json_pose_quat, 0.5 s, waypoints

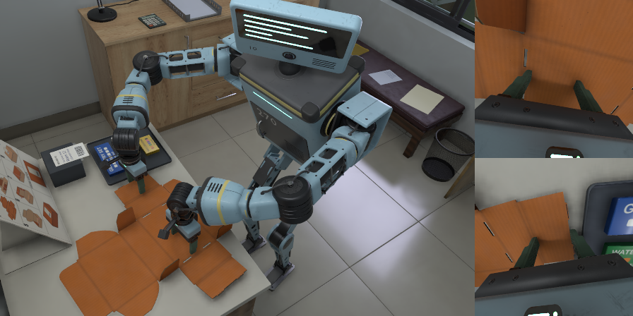R 549 -232 19, -1 7 -100, -1 -100 -7, 62. L 560 53 15, 1 0 -100, 1 -100 0, 83. Base. Camera 955 611 1081, -52 -48 -71, -73 68 8
{"right": {"position": [0.549, -0.232, 0.019], "rotation": [0.033, -0.999, 0.003, 0.004], "gripper": 0.062}, "left": {"position": [0.560, 0.053, 0.015], "rotation": [0.000, -1.000, -0.003, -0.004], "gripper": 0.083}, "base": [0.000, 0.000, 0.000]}

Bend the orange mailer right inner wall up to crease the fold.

{"right": {"position": [0.552, -0.214, 0.051], "rotation": [0.050, -0.999, -0.001, 0.003], "gripper": 0.060}, "left": {"position": [0.560, 0.054, -0.006], "rotation": [0.002, -1.000, -0.003, -0.003], "gripper": 0.084}}
